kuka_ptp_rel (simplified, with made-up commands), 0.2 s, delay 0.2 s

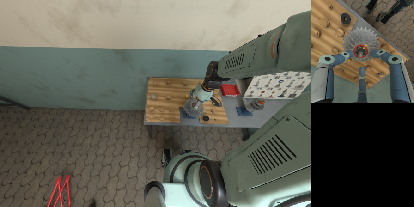R joints 3 7 130 1 35 -100, 338 -21 963, 0 0 -100, -10 100 0, 50, tips 0 -33 146, 29 17 147, -29 17 147. Torso joints 277. Base. Camera 36 212 1507, 46 2 -89, 4 -100 0

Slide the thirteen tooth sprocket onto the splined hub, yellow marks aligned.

PTP_REL {A1 -5.98, A2 2.71, A3 -4.24, A4 -1.56, A5 1.54, A6 11.03}
GRIP(51.1)
